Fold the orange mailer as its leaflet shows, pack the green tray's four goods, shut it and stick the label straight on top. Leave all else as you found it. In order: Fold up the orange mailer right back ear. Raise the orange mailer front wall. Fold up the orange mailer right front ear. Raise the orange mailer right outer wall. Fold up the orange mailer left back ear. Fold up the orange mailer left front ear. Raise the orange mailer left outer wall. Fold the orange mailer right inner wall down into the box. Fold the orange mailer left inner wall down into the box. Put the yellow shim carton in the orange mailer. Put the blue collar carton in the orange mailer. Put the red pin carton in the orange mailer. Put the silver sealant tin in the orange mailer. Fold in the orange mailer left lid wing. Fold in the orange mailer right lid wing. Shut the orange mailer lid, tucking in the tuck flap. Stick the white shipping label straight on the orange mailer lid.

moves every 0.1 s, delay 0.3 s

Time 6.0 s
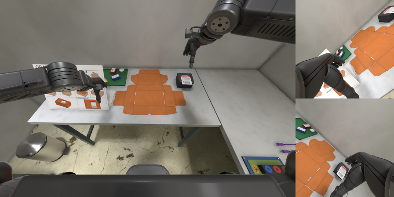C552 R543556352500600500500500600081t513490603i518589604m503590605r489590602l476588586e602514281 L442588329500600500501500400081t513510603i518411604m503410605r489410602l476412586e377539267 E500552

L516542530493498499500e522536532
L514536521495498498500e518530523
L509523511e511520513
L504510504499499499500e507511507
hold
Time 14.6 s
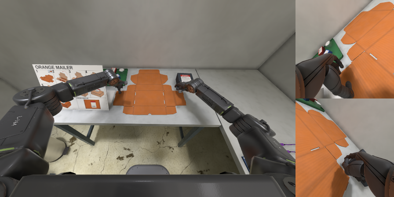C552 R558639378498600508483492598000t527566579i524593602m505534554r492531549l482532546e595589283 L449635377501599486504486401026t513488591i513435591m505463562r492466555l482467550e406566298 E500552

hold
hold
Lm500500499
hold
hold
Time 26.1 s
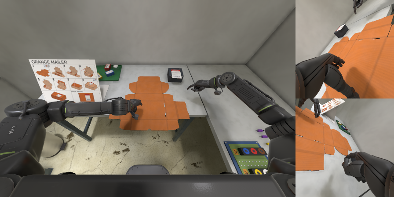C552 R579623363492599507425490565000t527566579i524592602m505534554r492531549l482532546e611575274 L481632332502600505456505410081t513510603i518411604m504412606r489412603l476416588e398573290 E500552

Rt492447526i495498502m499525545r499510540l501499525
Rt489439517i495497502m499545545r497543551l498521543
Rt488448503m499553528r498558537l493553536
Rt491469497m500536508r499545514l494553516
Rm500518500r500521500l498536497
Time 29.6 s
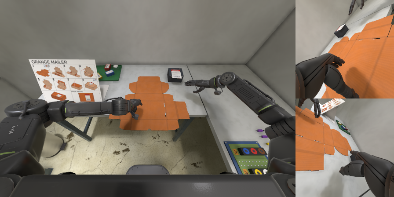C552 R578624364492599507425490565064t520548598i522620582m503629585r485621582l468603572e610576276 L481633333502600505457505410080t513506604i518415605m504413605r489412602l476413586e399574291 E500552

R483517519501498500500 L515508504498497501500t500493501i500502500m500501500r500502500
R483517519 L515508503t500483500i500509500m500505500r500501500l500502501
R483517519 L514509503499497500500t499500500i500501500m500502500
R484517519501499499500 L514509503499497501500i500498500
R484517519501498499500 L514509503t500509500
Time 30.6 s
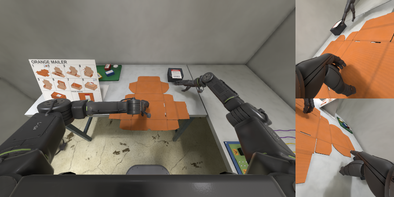C552 R565639381492599506422489562064t520548598i522621582m503629585r485621582l467603572e585582295 L493641336500600500463500407060t513497605i518424606m504425605r489424602l477423591e412581296 E500552

L500509498501501500500e503502500
R499499498l500501499 L500507498505500500500e501504498
L500506497509500500500
L499505496512500500500
L499505496514500500500t501499500m500499501
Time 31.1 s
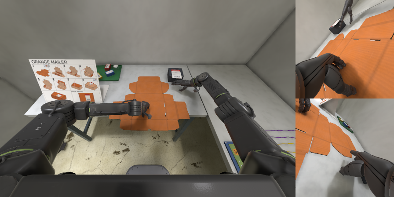C552 R563642384491599506422489561064t520548598i522621582m503629585r485621582l467604571e581581298 L494644337500600501463501407060t512497605i518424606m503425605r489424602l477423591e413582296 E500552

L499505496514500500500
L499505496515500500500t501498500m500498501
L499505496515500500500
R498499499 L499505497514500500500
R486500500501498501500 L499506498510500500500
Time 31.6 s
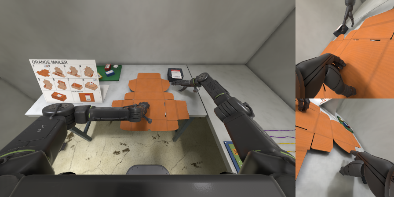C552 R563642384492599506422489561064t520548598i522621582m503629585r485621582l467605570e580581298 L494644336500599516463515408061t512498604i518424606m503425605r489424602l477423591e412585294 E500552

R474501500502495502500 Lt502498501
R464500500503493503500
R460499499503492504500
R459498498503492505500
R460497497504492506500m501500500 Lm501498501
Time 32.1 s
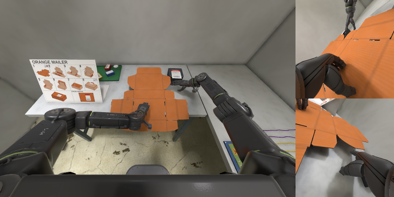C552 R560642384490599507421488559064t520548598i522621582m503629585r485621582l467605570e579582299 L494643336500595531463529412060t512497604i518424606m503425605r489424602l477423591e412589292 E500552

R467496495503492506500i501504494 L498508503495500500500t503498500
R475496493503492505500i502505493 L498509504488500500500
R481496492502491504500i503505493 L499511505483500500500i500501500m502498501e503489509
R484496492502492503500t500498501i503504493 L499512505481500500500e504488511
R483497492502492503500t499488504i503504493 L499513504480500500500e505488511
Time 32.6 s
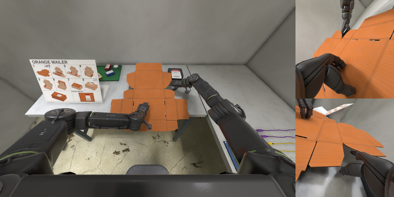C552 R544641384483598511415480549064t520548598i522621582m504629585r485621582l467605570e575585299 L494643336500595531463529412060t512497605i518424605m503424605r489424602l477423591e412589292 E500552

R484497492502492503500t499485505i503504493 L499513503481500500500
R488497494t498485504i503504492 L499513501486500500500
Rt498485503 Li501501500
Rt498487502i500502496 Lt502497501
Rt499494501i498501498 Li501501500m501499502
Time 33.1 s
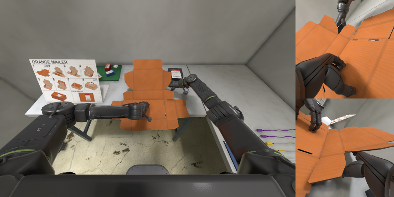C552 R536640380475596511411473537078t519536602i524626574m504629585r485621582l467605570e574587298 L494644337500600505463505407061t513498604i517424605m503424605r489424602l477423591e413582297 E500552

hold
R500499500i498496506 Lt502496501
R497497500500497499500l500499501 Li501501500
R494494500500492499500t502499500
R491490498500488498500
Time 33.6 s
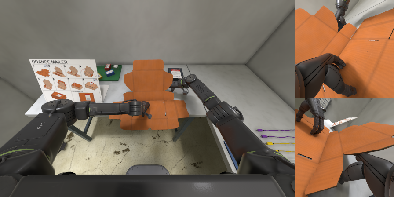C552 R535639379474596510411472536081t516525604i523626574m504629585r485621582l467604571e575587298 L494644337500600501463501407061t513498605i518424605m504424605r489424602l477423591e414582297 E500552

R489487494500485498500
R491485488500485497500i501505493 Lt502496500
R494483480499485496500e513494499 Lm500499502
R497484474499486494500 Li499500501m500499503
R499486470499486493500i501502496 Li499499500
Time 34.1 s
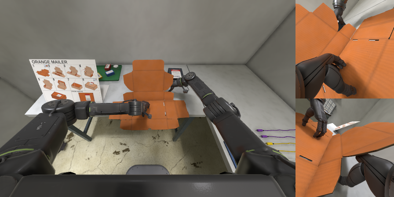C552 R532636378474596507407473523081t518524604i522621581m504629585r485621582l467603571e570583301 L494644337500600501463501407060t513498605i518425605m504424605r489424602l477423591e414582297 E500552

R499490467499488492500i501500499 L499511498499500500500t502496500
R500493467499491490500i501500500
R501496467499494488500 Lt502496501
R502499469499497486500 Lm501499502
R502502473499498484500 Lt502495501
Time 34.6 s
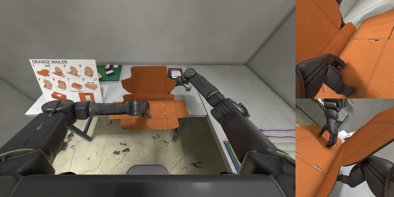C552 R531631367482598501402482505081t518524604i523625576m504629585r485621582l467603571e581583297 L494644337500600502463502407061t512497604i518424605m503424606r489424602l477423591e414582297 E500552

R501506477499499483500i502499502
R501507484500500486500i502497504
Ri502495507 Lt503493500
Ri502492509
Lm499497501
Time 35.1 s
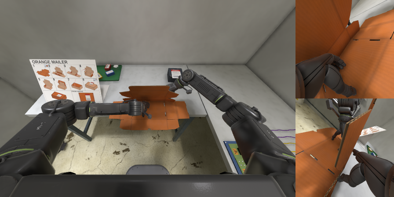C552 R532631356504600500400504501081t513524604i523626574m504629585r485621582l467603571e589582294 L494644338500600502463502407062t512499604i518424605m504425605r489424602l477423591e414582297 E500552

Lt503492501
Lm498497502
hold
Lt503491501
R502500507499500503500
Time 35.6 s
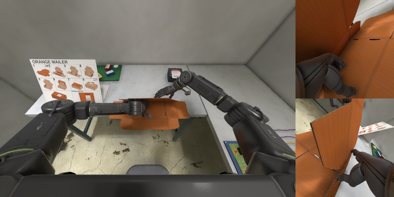C552 R532631354508600501400508501081t514524604i522622579m504629585r485621582l467603571e589582293 L494643338501600501462502407062t512499604i517424605m504425605r489424602l477423591e414581297 E500552

R503495520500500509500
R507494536500502513500i500499502 Li501501500m498497502
R512497549501506512500i500498504 Lt504491500m498497502
R523503549501511508500i501496505
R536507541500515501500t502499499i502498502 L498511499t504490500
R548509529499516495500i502501499 Lt505490501i499500500m498496502
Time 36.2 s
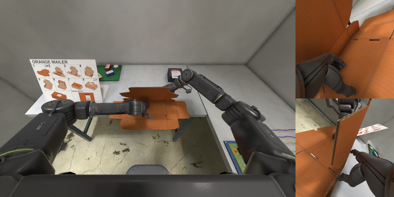C552 R533630360500600500400500502081t517524604i522620582m504629585r485621582l467603571e586582295 L494644337500600501462501407061t512498604i518424605m504424605r489424602l477423591e414582297 E500552

R555508519498516490500i501503496e503485504
R558506512498515486500i499502497 Lt505490501m498497502
R559503508497515484500i499501498
R547502505497512486500i499503496
R530501503
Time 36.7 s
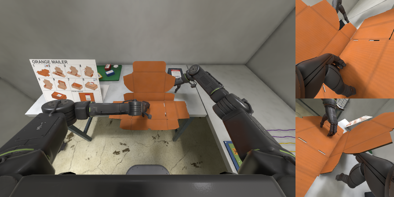C552 R548632375499600499402499521081t520523603i524620583m504629585r485621582l467603571e579578301 L494644337500600501462501407061t512497604i517425605m503424605r489424602l477423591e414582297 E500552

hold
Lt506490500
hold
hold
hold
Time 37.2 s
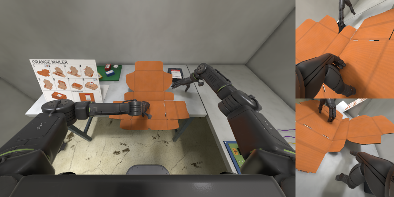C552 R565633377514599495407515535081t520523603i522619583m504629585r485621582l467603571e582574302 L494644337500600501462501408060t512497604i517425605m503424605r489424602l477423591e413582297 E500552

hold
R499501501 Lt505493501
Lt504495501
R499501501
Lt503498500m499497501
Lt502500500
Lt502501500
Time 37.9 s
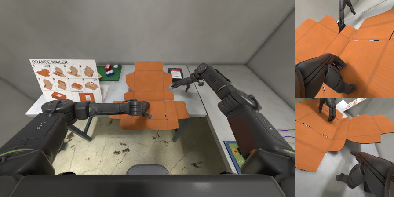C552 R565633377514599495407515535081t520523603i522620583m504629585r485621582l467603571e581574302 L494644337500600501462501407055t514492605i517425605m503425606r489424602l477423591e413582297 E500552

Lt501502500
R499502500500499500500 Lt501502501m499496501
R498514496500495500500 Lt500503501
R496527492500490500500 Lt500504501
R495532489500485500500 Lt500505500
R495529488500483499500 Lt499506500m499495501
R496518490500487499500 Lt499507500
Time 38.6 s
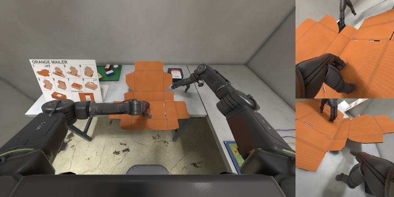C552 R565637376515599496406515530081t520523603i522620582m504629585r485621582l467603571e579575302 L494644337500600500462500407055t515492605i517425605m503425605r489424602l477423591e414581297 E500552

R497506491 Lt499508499
R495494485500500500500 Lt498509499
R493486476500506500500 Lm499494501
R492484466499511500500i501505493e558507462 Lt497510499
R490485459499515500500i502505493e555502460 Lt497510499m499493501
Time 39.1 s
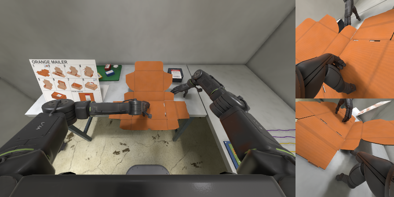C552 R564644372516599498402516515081t520523603i522620582m504629585r485621582l467603571e578578301 L494644337500600500463500407055t515493605i517425605m503426605r489424602l477423591e414581297 E500552

R486488457499518501500i503505493e548499461 Lt497511499
R482491457500519501500i503504493 Lm500492501
R476492461500518501500i503504493 Lt497512499
R470491465499515501500i503504492 Lt496513499
R464491473499510502500 Lm500491501
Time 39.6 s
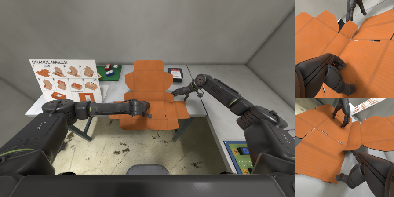C552 R559638356516599495408516536081t520523603i523624577m504629585r485621582l467603571e600580285 L494644337500600501463501407056t514494604i517425605m503426605r489424602l477423591e413582297 E500552

R460491481 Lt496511499
R457495494500497501500i501503495
R458501505500489500500i500502497 Lt498507499m500494501
R462511515500483500500i498499501 Lt501487501i500506501m500501501
R467519520499480500500i498495508 Lt503469499i500514500m500507500
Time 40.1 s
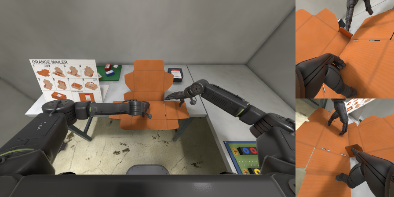C552 R547635346514599493414516549081t520523603i525626573m504629585r485621582l467603571e605580280 L494644337500600501463501407065t512503604i517424605m503425604r489424602l477423591e413582297 E500552

R476517516500484500500i498493510m500501499 Lt504452493i500523498m500512499
R487510509 Lt505448490i500526497m500513499
Rr500501500 Lt504457490i500518498m500507499
Rr500499502 Lt503478495i500502501m500499501
Rr500499501 Lt499522505i500485503m500493503r500507500l500503501
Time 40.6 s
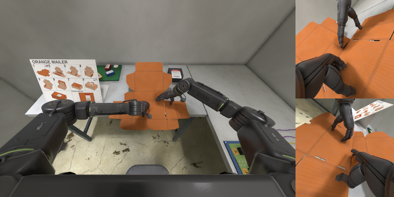C552 R533640352515599496405516528081t520523603i522621580m504629585r485621582l467603571e592584290 L494644337500600500463500407035t511485604i517440604m503434604r489424602l477423591e414581298 E500552

Rr499499502 Lt498529507i500481504m500493504r500509500l500508501
R508493493500506500500 Lt499529504i500471503m500486504r500502500l500502501
R519485486500514500500r499500500 Lt499533502i501467500m500481502r500495500l500497499
R533484482500520500500r499500499 Lt499533500i501467498m500480501r500493500l500494499
R544488482499522500500r499501498 Lt499531498i501475496m500483500
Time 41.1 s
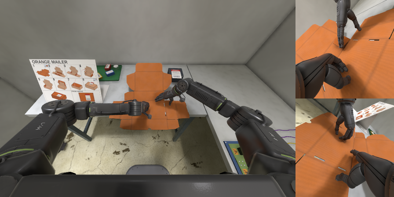C552 R533640352515599496405515527081t520523603i522621581m504629585r485621583l467603571e592584290 L494644337501600501463501407020t514473602i517444604m503437604r489431602l477428592e414582297 E500552

R549495479499517500500r500501499e538485466 L498502498499504501500t499532497i500502500m500488500
R551500472499510500500e537483463 L498492498499510501500t499530496i499512502m500493500
R551503466 L498488501500517500500t499515497i499514503m500497501
R550505462500502500500 L499488505500523500500t500491501m500503500
R540505455501502501500r501500500 L500492506500527500500t500484503m500508500
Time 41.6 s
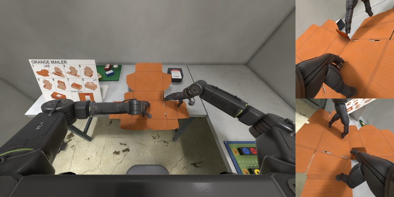C552 R551636343513599492415515551081t520523603i522621581m504629585r484622581l467603571e608579276 L494644337500600500459500409081t513511602i518417604m503415605r489424602l477423591e413580297 E500552

R526505447501503502500 L500496506500528500500t500486503m500508500
R511505441502504503500 L500499506500528499500t500492501m500506500
R501505437502505504500 L499500506500528499500e504474511
R496506436502505505500 L499500506500528499500e509473513
R494506436503505505500 L499500507500528500500e512474513
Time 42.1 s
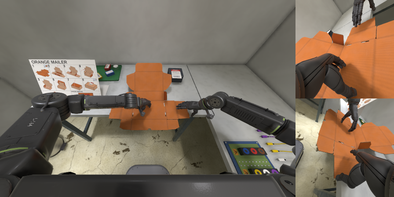C552 R566638326512599494417513554081t520523603i522621581m504629585r485622582l467603571e619572260 L494641339499600500432499427064t512499604i517424606m503422605r489424602l477423591e410574298 E500552

R486509439504505506500 L499499508501528500500
R477512443506504508500 L500499508501528500500
R466516449507503511500 L500499507501528499500
R459518454508502512500 L501500506500528499500
R456523459508501512500 L500504504500522499500
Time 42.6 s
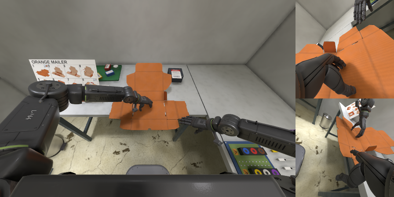C552 R562641298504600500421503562081t520523603i522621581m504629585r485622582l467603571e626558243 L494641343499600500407499464060t513497604i517424606m503424605r489424602l477423591e414563304 E500552

R456528465507501511500 L500509501
R468523476506501508500 L500510499
R482514487
hold
hold
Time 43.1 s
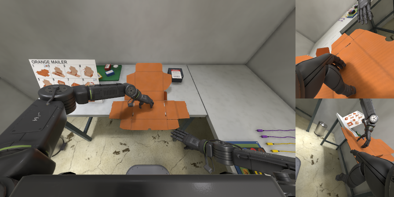C552 R546651283488599510424485563081t520523603i522621581m504629585r485622582l467603571e625569239 L494643344500600500400500491060t513497604i517424606m503424605r489424602l477423591e417570303 E500552

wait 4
R500499498 Li501500499
hold
hold
hold
R492519500 L499506499
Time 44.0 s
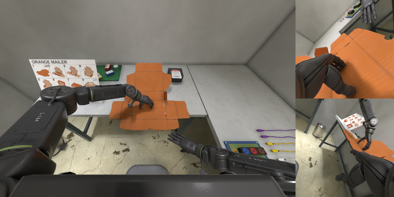C552 R544653282487598512424482563081t520523603i522621581m504629585r485622582l467603571e624571239 L494644345500600500400500491060t513497604i518425605m503424605r489424602l477423591e417570303 E500552

R484535503 L499511499i499500501
R476533511 L499511499
R472517520 L498511499m500500501
R470504527e485524528
R469498528e485520530
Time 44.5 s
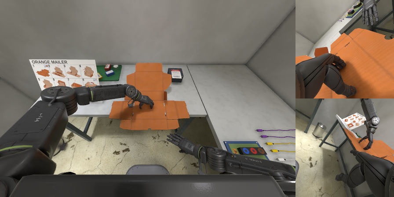C552 R542658282487598512424482563081t520523603i522621581m504629585r485622582l467603571e622576239 L495644345500600501400500491060t513497604i518424605m503425604r489424602l477423591e418571304 E500552

R466494522 Lm501499502
R464491513 Lt500499501
R462487505l501500500 Lt500499501
R463483502499500499500l501501499
R470475502497500497500l501502498
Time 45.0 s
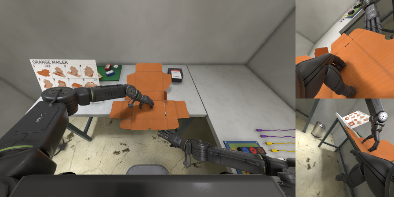C552 R530662292487598512424483563081t520523603i522621581m504629585r485622582l467603572e615588249 L495644346501600501400501491060t513498604i518425606m503425605r489424602l477423591e418571304 E500552

R478468504496500495500l500503496 Li499499499m501498501
R486463510494500493500l499503495 Lt500498500m501497501
R490462516493499492500l498503494
R494465523492499490500l497503494
R496468529492499490500l496503495 Li501500501m500497502
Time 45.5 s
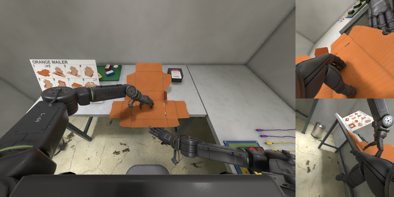C552 R517654293489599509424486564081t520523603i522621581m504629585r485622582l469603572e609594256 L495644346501600501400501491060t513498605i518425606m503425605r489424602l477423591e418571304 E500552

R501473534492499489500l496503497
R506478538492500489500l498499502
R510484540491500488500l499498504 Lt499498501
R513490540491500489500l497500500 Li501501500m499497502
R510498531493501492500r496500499
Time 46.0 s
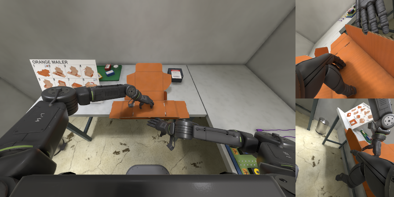C552 R515640303504600496423505564081t520523603i522621581m504629585r485622582l468603572e604590274 L495644346501600501400501490060t513497604i517424606m504425605r489424602l477423591e418571304 E500552

R507504521r491501498l497503495
R503509512r486501497l500502497
R502510508r486501497l501501499 Lt499498500
R502509506r486500498l502500501
Rr486499500 Lt500499499
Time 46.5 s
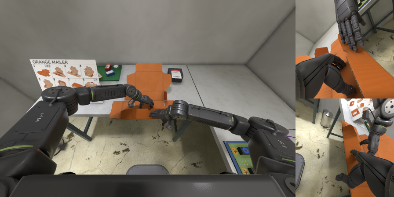C552 R519637314516598487424520561081t520523603i522621581m504629585r490621582l466603572e600587281 L495644346500600501400500490060t513497605i518425606m503425605r489424602l477423591e418571304 E500552

R502505506499502499500r486496504l501499501
Rr487494506
Rr487494505 Li499500500m501496502
Rr487495504
Rr486499498
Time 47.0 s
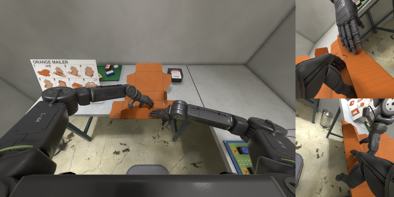C551 R519639316515598489423519561081t520523603i522621581m504629585r486622581l468604571e600587281 L495644346501600502400501490060t512497604i518425606m502424605r489424602l477423591e418571305 E500552

Rr485503493 Lt501499501
Lm501497502
R503504502498503499500e501497502
R505499487501503502500r486503493 Lm502497501
R509497469504503506500r486503493 Lt501499500
R515505453507502510500r492503492 Lt501499500m501496501
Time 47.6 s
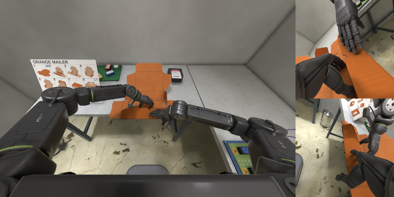C551 R519639315515598489423519561081t520523603i522621581m504629585r485622582l468603571e600587281 L495644346501600502400501490060t512497604i517425606m503424605r489424602l477423591e418571305 E500552

R522516448508501512500r504505493 L499512498
R536519457505499508500r514504496
R551515471501498502500r514501501 Li501500500
R561510486497496497500r508495508 Lt499499501m500496502
R566506495495496494500r501494509 Lm499496502
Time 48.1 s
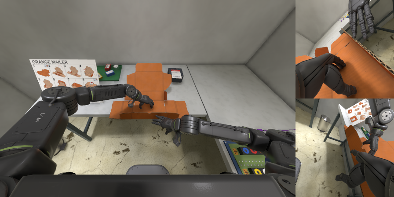C552 R524641301504600498423504563081t520523603i522621581m504629585r476628572l468603571e610586269 L495644346501600501400501490060t514497604i517425606m504424605r489424602l477423591e418571304 E500552

R567504501494496493500r498494507
R564502504494496493500 Lt499498500
R545500505496497495500
R524500504
Lm499494502
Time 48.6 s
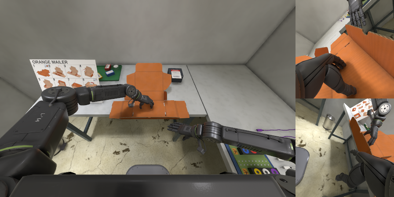C552 R550645295509599494419511558081t520523603i522621581m504629585r486622581l468603571e623569253 L495644346500600501400501490060t513498605i518425606m504425605r489424602l477423591e418571304 E500552

R501500501499500499500 Li500499499m499494501
hold
hold
Li500500501
hold
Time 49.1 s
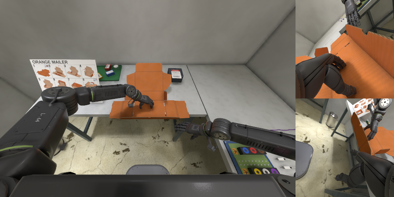C552 R559645296513599492419515556081t520523603i522621581m504629585r485621581l468603571e625563249 L495644346500600501400501490060t513497604i518424605m503425605r489424602l477423591e418571304 E500552

Lt499497500m500494502
R499501502
hold
R499501502 Li499501500
hold
Li499502499
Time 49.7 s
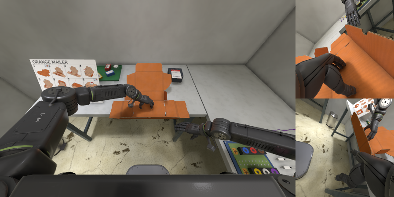C552 R559645296513599491419515556081t520523603i522621581m504629585r485621581l468603571e625563250 L495644346501600501400501490061t513497604i518423606m503424605r489424602l477423591e418571304 E500552

Lm500494502
hold
R490498505
R474495511 Li500499500m499493502
R469492521500499500500
R479491530500497500500 Li501499501
R496491537500494500500
